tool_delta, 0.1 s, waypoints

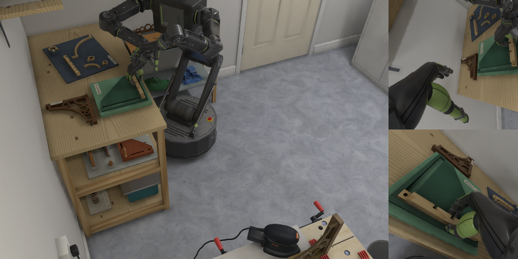R -325 1311 1696, 1 100 1, -93 1 -37, 16, tips 15 31 124, 24 62 125, 7 63 125, -10 43 56, -22 42 51. L -223 1010 1439, -32 91 -28, 85 14 -50, 96, tips 15 12 123, 21 -106 124, 4 -106 125, -13 -107 122, -28 -104 102. Base. Camera 1370, 0 71 71, 100 0 0

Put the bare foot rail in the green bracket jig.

R499499505500500499484t502511497i499495498m499496498r500499500l501499501 L500500500500501500500 B500500500
